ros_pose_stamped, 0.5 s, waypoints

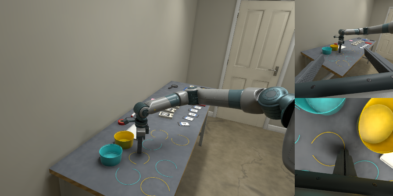R 545 -577 12, 0 0 -100, -25 -97 0, 1. L 619 54 277, -16 -98 -7, -95 14 27, 128. Camera 804 286 685, -29 -89 -36, -96 29 6
right_pose: {position: {x: 0.5453, y: -0.5768, z: 0.0120}, orientation: {x: -0.992, y: 0.125, z: 0.000, w: 0.000}}
right_gripper: {position: 0.0014}
left_pose: {position: {x: 0.6193, y: 0.0538, z: 0.2771}, orientation: {x: 0.545, y: -0.488, z: 0.366, w: 0.575}}
left_gripper: {position: 0.1280}

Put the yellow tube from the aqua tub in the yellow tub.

right_pose: {position: {x: 0.5474, y: -0.5702, z: 0.0432}, orientation: {x: -0.992, y: 0.125, z: 0.000, w: 0.001}}
right_gripper: {position: 0.0039}
left_pose: {position: {x: 0.6195, y: 0.0535, z: 0.2771}, orientation: {x: 0.545, y: -0.488, z: 0.367, w: 0.575}}
